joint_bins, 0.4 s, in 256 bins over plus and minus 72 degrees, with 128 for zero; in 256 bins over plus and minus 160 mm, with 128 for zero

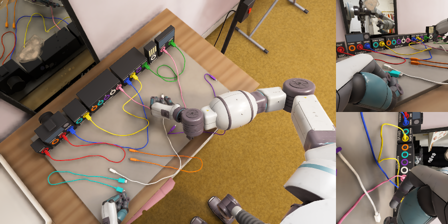R joints 57 48 -60 124 -3 -70 9, 679 -178 60, 57 -52 -64, 69 72 3, 9, tips 21 39 152, 23 82 154, 9 54 92. L joints 2 14 18 126 64 -64 -14, 484 238 -6, 14 -55 -82, -94 18 -29, 0, tips 46 -80 125, 29 -55 79, 8 -50 80. Torso joints 482. Base. Camera 374 84 1095, 22 -22 -95, -70 -71 0

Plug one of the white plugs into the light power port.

130 130 129 126 132 132 125 27 128 128 128 128 128 128 128 128 128 128 128 128 128 128 128 128 0 128 128 128 128 128 128 128 128 128 128 128 128 128
